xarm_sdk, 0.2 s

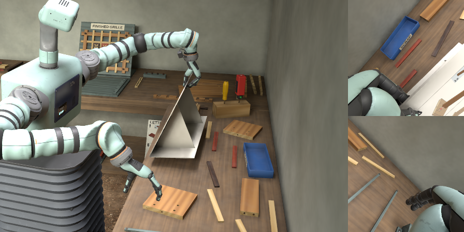R 500 -334 222, 0 0 -100, 100 0 0, 81, tips 13 -10 103, 18 89 104, 3 90 105. L 476 363 302, -50 -4 -87, -86 -7 50, 0, tips 12 -33 104, 18 -42 105, 2 -43 104. Base. Camera 806 -1239 893, -21 89 -41, 97 24 2
right.set_servo_cartesian([500.3, -333.5, 221.6, 179.9, 0.0, 89.9])
right.set_gripper_position(850)
right.move_thumb(12.7, -10.4, 103.3)
right.move_index(17.8, 89.0, 104.3)
right.move_middle(3.4, 89.7, 105.3)
left.set_servo_cartesian([476.1, 363.2, 302.2, 150.0, 0.1, -85.4])
left.set_gripper_position(0)
left.move_thumb(12.4, -32.7, 103.9)
left.move_index(17.9, -41.6, 105.3)
left.move_middle(1.9, -42.9, 104.2)
base.move(0.0, 0.0, 0.0)

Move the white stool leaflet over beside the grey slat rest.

right.set_servo_cartesian([500.3, -333.6, 221.4, 179.9, 0.0, 89.9])
right.move_thumb(12.6, -10.3, 103.3)
right.move_middle(3.4, 89.6, 105.3)
left.set_servo_cartesian([480.9, 329.1, 318.7, 150.0, 0.1, -92.4])
left.set_gripper_position(4)
left.move_thumb(17.5, -67.7, 81.9)
left.move_index(14.4, -15.8, 89.5)
left.move_middle(4.5, -33.2, 98.0)
base.move(0.0, -0.1, 0.0)
